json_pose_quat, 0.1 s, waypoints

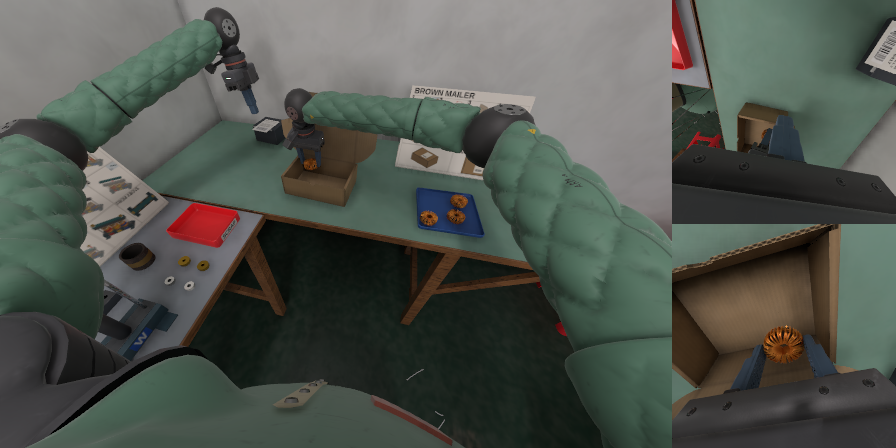R 824 273 87, 17 -2 -99, 10 99 -1, 53. L 856 469 240, -2 -18 -98, 100 -9 0, 0. Base. Camera 142 25 551, 65 14 -75, 22 -98 0
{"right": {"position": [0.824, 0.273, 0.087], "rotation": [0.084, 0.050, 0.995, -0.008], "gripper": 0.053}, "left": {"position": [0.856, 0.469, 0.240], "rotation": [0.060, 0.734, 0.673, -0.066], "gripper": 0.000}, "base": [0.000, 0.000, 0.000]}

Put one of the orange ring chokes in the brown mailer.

{"right": {"position": [0.825, 0.272, 0.033], "rotation": [0.086, 0.049, 0.995, -0.006], "gripper": 0.043}, "left": {"position": [0.856, 0.468, 0.240], "rotation": [0.058, 0.732, 0.676, -0.064]}}
